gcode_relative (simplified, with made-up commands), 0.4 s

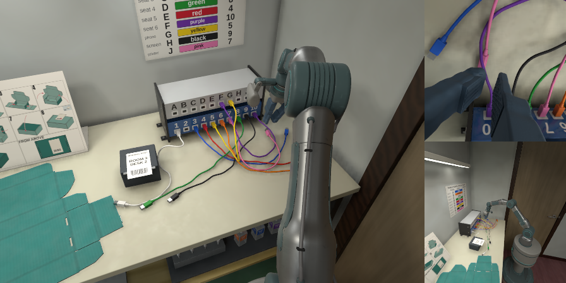R 680 -204 83, 16 15 -98, 4 99 16, 14. Base. Camera -94 175 724, 73 -15 -67, -22 -97 -2

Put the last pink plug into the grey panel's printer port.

G91 G1 X0.9 Y26.4 Z-23.1 A1.2 B-2.1 C-0.7 S14.0
